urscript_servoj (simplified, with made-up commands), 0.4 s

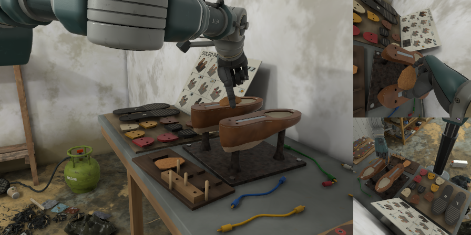R joints 76 71 -82 104 90 -46 -28, 554 -251 1020, 19 -11 -98, 57 82 2, 52, tips 15 1 124, 15 92 126, 6 44 67, -10 41 60, -21 40 54. Torso joints 766. Base. Camera 51 -860 1226, 46 83 -32, 87 -49 0
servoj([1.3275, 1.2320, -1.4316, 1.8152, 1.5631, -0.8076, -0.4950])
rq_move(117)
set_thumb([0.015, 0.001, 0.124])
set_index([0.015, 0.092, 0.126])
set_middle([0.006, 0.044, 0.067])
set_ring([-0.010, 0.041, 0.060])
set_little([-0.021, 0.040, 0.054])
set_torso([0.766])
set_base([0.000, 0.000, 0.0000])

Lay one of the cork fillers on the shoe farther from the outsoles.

servoj([1.3524, 1.1125, -1.4468, 1.7602, 1.0372, -0.9242, 0.2689])
rq_move(157)
set_thumb([0.015, 0.006, 0.125])
set_index([0.015, 0.086, 0.126])
set_middle([0.006, 0.044, 0.068])
set_little([-0.021, 0.040, 0.055])
